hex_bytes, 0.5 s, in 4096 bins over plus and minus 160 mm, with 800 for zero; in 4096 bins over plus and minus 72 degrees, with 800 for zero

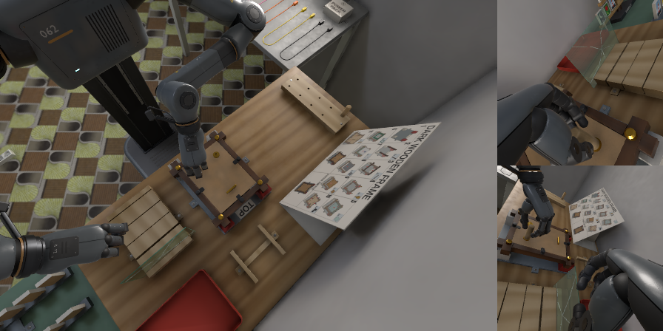R -285 558 22, 1 100 0, 97 -1 23, 9, tips 17 28 108, 25 64 109, 6 44 75, -13 40 66. L -140 691 247, -1 100 0, -23 0 97, 21, tips 17 -28 123, 25 -65 124, 6 -65 124, -13 -40 66. Base. Camera 805, 4 94 34, 100 -4 0

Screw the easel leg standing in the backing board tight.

800800800800800800E908008008008008008008008008008008008007FC80B8018047F8842E0F8007C87FE8018367FF800853800800800800800800800
